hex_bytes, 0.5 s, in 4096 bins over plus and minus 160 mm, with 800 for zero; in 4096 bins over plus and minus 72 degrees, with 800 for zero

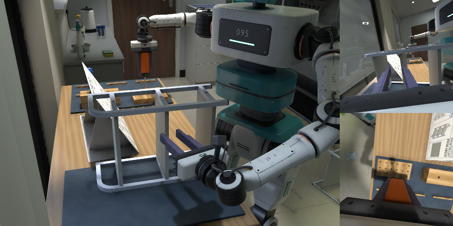R -128 522 1581, 1 100 -1, -97 0 -25, 42. L 6 444 779, -49 0 87, 87 1 49, 40. Base. Camera 675, 0 43 90, 100 0 0

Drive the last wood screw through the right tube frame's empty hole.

803804640800800800C07800800800800800800B08800800800
